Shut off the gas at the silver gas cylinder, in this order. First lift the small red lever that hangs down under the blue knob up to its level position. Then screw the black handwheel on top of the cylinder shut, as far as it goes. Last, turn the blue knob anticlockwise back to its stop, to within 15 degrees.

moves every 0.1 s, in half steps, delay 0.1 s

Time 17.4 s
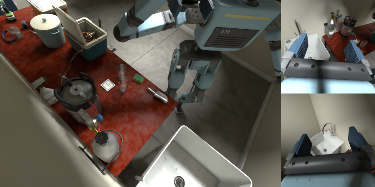C559 R546553352515513402401494484094e490629426 L685601342407507465466512593094e785670397

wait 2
R504504495501496502500
R509510489500490503500e501504504
R513516481501486504500e499508508
R517522476501482504500e500510507
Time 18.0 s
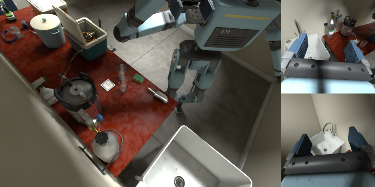C559 R548554350520513403403493479094e490630427 L685601342407507465466512593094e785670397

R522528472499476506500e501516509
R524534468498472504500e502518513
R525536465496470501500e502518516
R522540465493470497500e501520519
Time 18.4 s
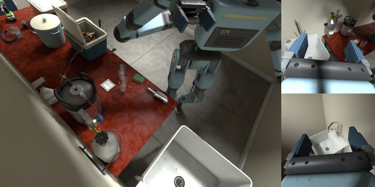C559 R553561343538513408409489461094e490633430 L685601342407507465466512593094e785670397

R518542463491470494500e501522522
R509544461486474490500e503522525
R498546460484480484500e502524530
R485548459482486481500e502522533
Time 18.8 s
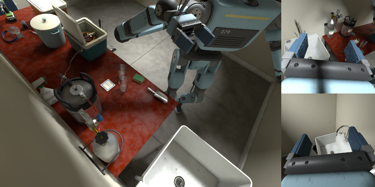C559 R556572334558500419419491442094e491638436 L685601342407507465466512593094e785670397

R470552455482496478500e501520536
R454560452483506476500e503518535
R439568452484516477500e501514539
R423576454487526478500e500510542
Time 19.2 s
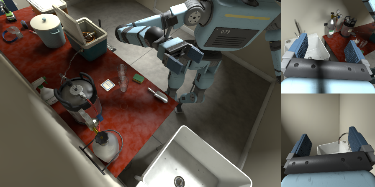C559 R548583325556482419417496444094e491642444 L685601342407507465466512593094e785670397

R408586457493534480500e500508542
R398600464498542484500e498504543
R393610473504548488500e497496541
R389616486509550491500e497494541
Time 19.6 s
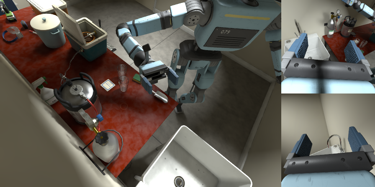C559 R527604316528471408405507469094e491645453 L685601342407507465466512593094e785670397

R390618497513550498500e498492538
R398618509517548500500e497488534
R405614518521546502500e498488531
R414604524522542504500e499490526
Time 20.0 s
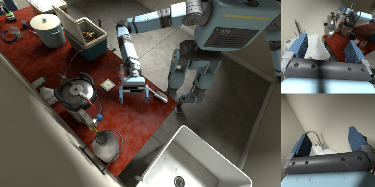C559 R503631316491482402401510507094e491644461 L685601342407507465466512593094e785670397

R426590528521536505500e498490521
R440576530519530506500e498490518
R454558525516522506500e498490514
R469540519512516504500e499494508
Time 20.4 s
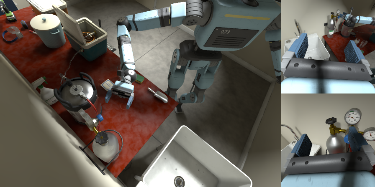C559 R487650323466496406406503534094e491643466 L685601342407507465466512593094e785670397

R482524513507510500500
hold
hold
hold
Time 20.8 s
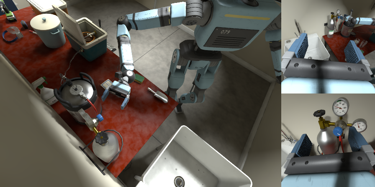C559 R484654325461500408408500539094e491642466 L685601342407507465466512593094e785670397

hold
R495524493501508502460
R489550488501518502460
R486570483500524500460
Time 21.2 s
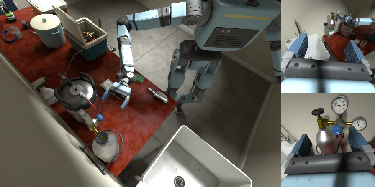C559 R483660324455500411411500545075e492645463 L685601342407507465466512593094e785670397

R484580482499528498460
R481584479500530500473
R474582474500530500500
R463564462500528500500
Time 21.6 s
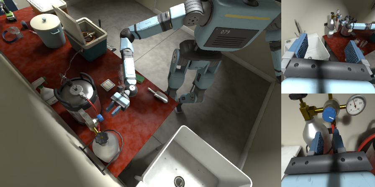C559 R478678319436500423423500564028e500662453 L685601342407507465466512593094e785670397

R452542453500524500500
R446520452500516500500
R450506457
R460500467502502499500
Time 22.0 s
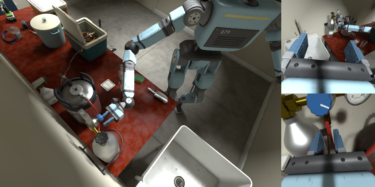C559 R466684307427500432432500573028e507669438 L685601342407507465466512593094e785670397

R472498478
R485500489
hold
hold
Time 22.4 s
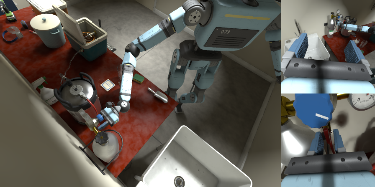C559 R463684305426500432432500574028e507669435 L685601342407507465466512593094e785670397

hold
R500498500
R500498500500500500472
hold
R500500500
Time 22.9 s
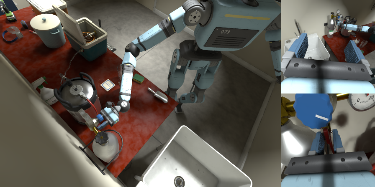C559 R463684305426500432432500574009e507669435 L685601342407507465466512593094e785670397

hold
R498498501501500502500
R497498502510500510500
R496498505521500519500
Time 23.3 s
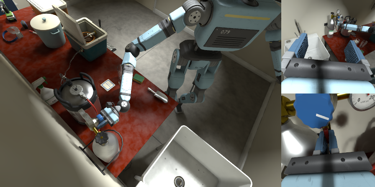C559 R463684305426500432432495574009e507668435 L685601342407507465466512593094e785670397

R495498506526500526500
R495498506529500526500
R495498506529500526500
R495496506529500526500
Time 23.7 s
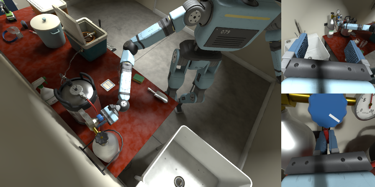C559 R462684306426500433436467570009e503663435 L685601342407507465466512593094e785670397

R496496505529500526500
R495496503527500525500
R495496503527500525500
R495494503529500526500
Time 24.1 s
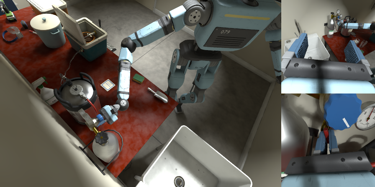C559 R461683308426500433447438558009e500658435 L685601342407507465466512593094e785670397

R495494503529500526500
R497494502529498526500
R497494502527498525500
R497494502527500525500
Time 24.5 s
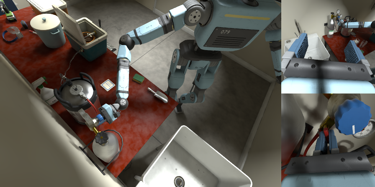C559 R460681308426500433461418542009e497653435 L685601342407507465466512593094e785670397

R497494502529500526500
R498494501529498526500
R498494501527498525500
R498494501529498526500
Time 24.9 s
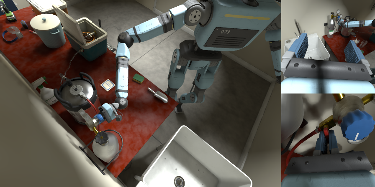C559 R459680309426500433479405523009e495648435 L685601342407507465466512593094e785670397

R500494500529498526500
R500494500527498525500
R500494500525498524500
R500496500522498521500
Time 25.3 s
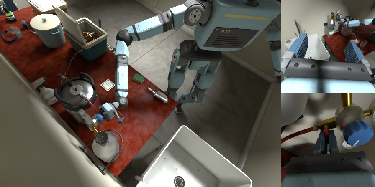C559 R459678309426500433497400503009e493644434 L685601342407507465466512593094e785670397

R500498500514498512500
hold
hold
R502500499501498502511
hold
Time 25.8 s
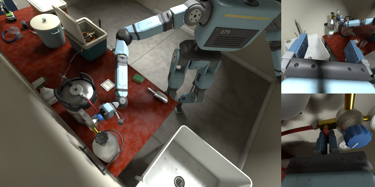C559 R459678309426500433500400500009e493643434 L685601342407507465466512593094e785670397

hold
hold
R502500503500500500500
R518500519499502496500
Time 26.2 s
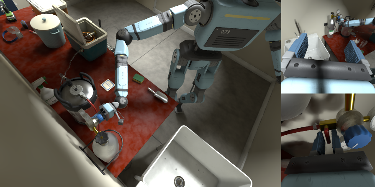C559 R460678309426500432501400499020e493643434 L685601342407507465466512593094e785670397

R538500537499502491500
R550494543494502482500
R553490541491504474500
R546486531491506470500
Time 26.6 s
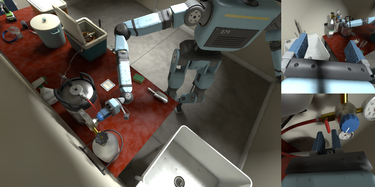C559 R470677318425507434488401503020e489636440 L685601342407507465466512593094e785670397

R536482519491506467500
R527476508490506465500
R523472501490506465540e495482503
R520464493491506467540
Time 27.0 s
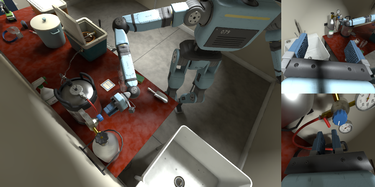C559 R477672321426522436463408511020e487629442 L685601342407507465466512593094e785670397

R516462488491506467540
R514458485491506467532
R512456482491506467500
R511454477490506465500
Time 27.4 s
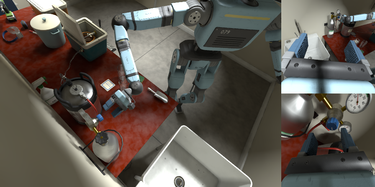C559 R480663317431536438441421520069e487626441 L685601342407507465466512593094e785670397

R510452476490506465500
R510452476491506467500
R510452476491506467500
R510456476491506467500
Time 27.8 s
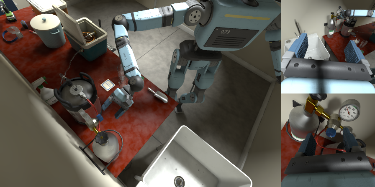C559 R482652312439549438424441528069e487627438 L685601342407507465466512593094e785670397

R509460474491506467500
R505466469491506467500
R500472466491506467500
R497484461491506467500
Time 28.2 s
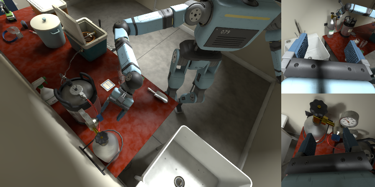C559 R483645305450559437413465535069e490633432 L685601342407507465466512593094e785670397

R492494454490506468500
R485512444490506468500
R480530438490504468500
R476542436491504474500e539544441
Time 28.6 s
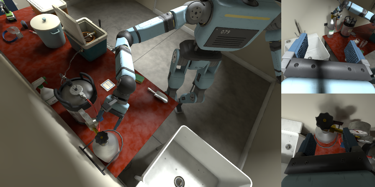C559 R480648291465566433409493541069e496642421 L685601342407507465466512593094e785670397

R474544440494504482500e540536442
R481540452
R485530469499500498500
R492516486
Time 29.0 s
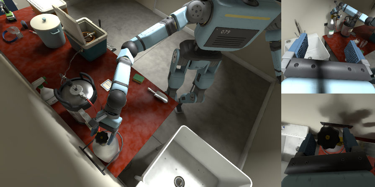C559 R476656282469567433409500542069e503647410 L685601342407507465466512593094e785670398

hold
hold
hold
R499502498500500500460
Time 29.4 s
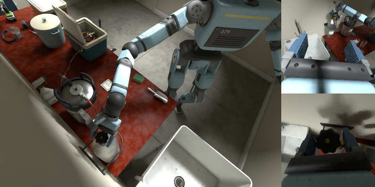C559 R476656282469567432409500542069e503648410 L685601342407507465466512593094e785670398

R499502498500500500460
R500500500500500500460
R498500501500500500460
R498500501500502500490
R500498503500514500490
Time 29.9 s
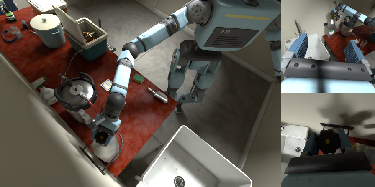C559 R476656282469567433409500542050e503648409 L685601342407507465466512593094e785670398

R500498503500528500490
R498498504500536500500
R498498504500536500500
R498498504500536500500
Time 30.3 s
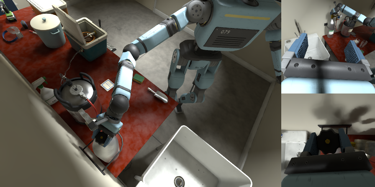C559 R475656282455567440420500560050e506649406 L685601342407507465466512593094e785670397

R499498506500536500500
R501498504500538500500
R501498504500538500500
R501500504500536500500
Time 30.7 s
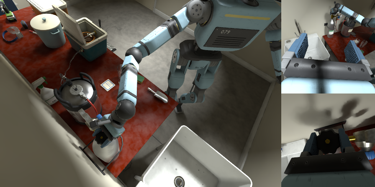C559 R474656283439567457442500582050e511650399 L685601342407507465466512593094e785670397

R501500504500536500500
R501500504500536500500
R501500504500536500500
R501500504500538500500
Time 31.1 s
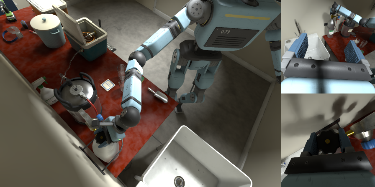C559 R474656283431567472463500593050e516649392 L685601342407507465466512593094e785670398

R501500504500538500500
R501500504500536500500
R501500504500536500500
R501500504500536500500
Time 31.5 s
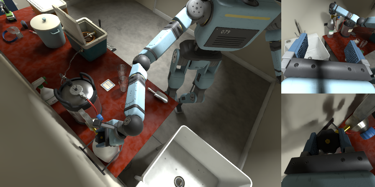C559 R474656284426566492489500599050e522646384 L685601342407507465466512593094e785670398

R502500503500538500500
R502500503499538498500
R502500503500536497500
R502500503499536498500
